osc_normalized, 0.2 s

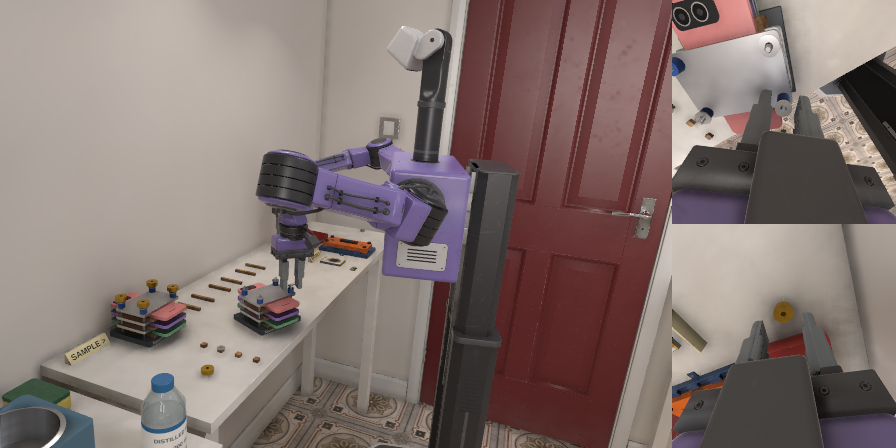R 486 -438 54, 0 0 -100, 88 -48 1, 40. L 348 96 98, 0 0 -100, -85 -52 0, 27. Base. Camera 123 1192 566, 11 -96 -27, -99 -13 6

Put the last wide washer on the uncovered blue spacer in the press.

[0.000, 0.000, 0.000, 0.000, 0.000, 0.000, 0.16, 0.001, -0.001, 0.024, 0.000, 0.000, 0.000, 0.31, 0.000, 0.000, 0.000]
